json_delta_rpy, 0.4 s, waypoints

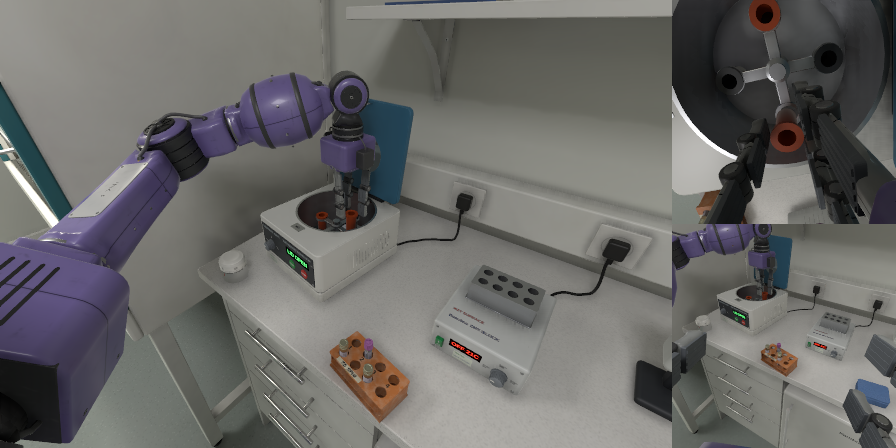R 373 -76 383, 28 92 -27, 93 -33 -16, 128. L 474 597 167, 0 0 -100, 80 60 0, 29. Camera 406 -26 541, 5 83 -56, 100 -8 -2

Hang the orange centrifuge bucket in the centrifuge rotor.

{"right": {"position": {"x": 0.0, "y": -0.1, "z": 0.0}}, "left": {"position": {"x": 2.9, "y": -0.5, "z": -8.8}, "rotation": {"roll": 0.0, "pitch": 0.0, "yaw": -0.5}, "grip": 0.19}}
